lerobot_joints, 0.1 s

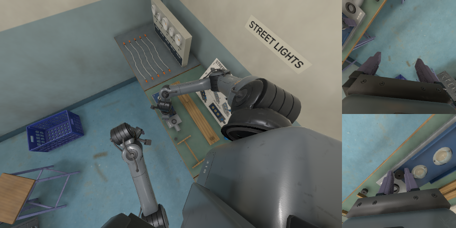R joints 13 46 -42 92 -67 -43 -99, 343 -307 856, 0 1 -100, 40 -92 -1, 31. L joints 14 -7 -45 99 12 -115 34, 388 -53 1056, 0 0 -100, 0 100 0, 94. Torso joints 619. Base. Camera 183 -50 1725, 15 -31 -94, -91 -42 0
{"right_j1.pos": 12.8, "right_j2.pos": 46.3, "right_j3.pos": -42.1, "right_j4.pos": 92.1, "right_j5.pos": -67.2, "right_j6.pos": -42.8, "right_j7.pos": -98.7, "right_grip.pos": 33, "left_j1.pos": 14.1, "left_j2.pos": -7.1, "left_j3.pos": -44.5, "left_j4.pos": 99.4, "left_j5.pos": 11.7, "left_j6.pos": -114.9, "left_j7.pos": 34.1, "left_grip.pos": 100, "t1.pos": 618.6, "forward.pos": 0.0, "left.pos": 0.0, "turn_left.pos": 0.0}

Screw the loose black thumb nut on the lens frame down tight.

{"right_j1.pos": 12.7, "right_j2.pos": 46.2, "right_j3.pos": -41.9, "right_j4.pos": 92.1, "right_j5.pos": -67.3, "right_j6.pos": -42.9, "right_j7.pos": -97.8, "right_grip.pos": 21, "left_j1.pos": 14.1, "left_j2.pos": -7.1, "left_j3.pos": -44.5, "left_j4.pos": 99.5, "left_j5.pos": 11.7, "left_j6.pos": -114.9, "left_j7.pos": 34.1, "left_grip.pos": 100, "t1.pos": 618.6, "forward.pos": 0.1, "left.pos": 0.0, "turn_left.pos": 0.0}
